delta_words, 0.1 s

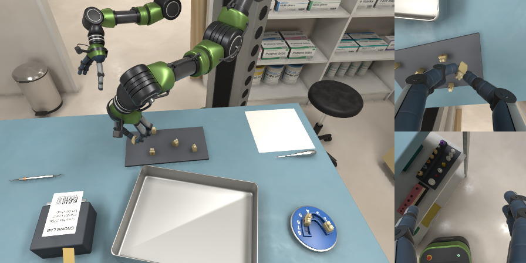R -427 663 874, -33 87 -36, -71 2 70, 126, tips 0 -75 146, 12 74 147, -12 74 147. L -174 596 506, 7 99 11, -98 5 17, 16, tips 0 12 146, 12 -12 147, -12 -29 147. Base. Camera 703, 2 75 66, 100 -3 0

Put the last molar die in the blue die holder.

R right 0 L right 21 up 12 near 20 tipnear 6 cw 8 tipleft 4 close 15t500495498i500508497m500500500 B500500500
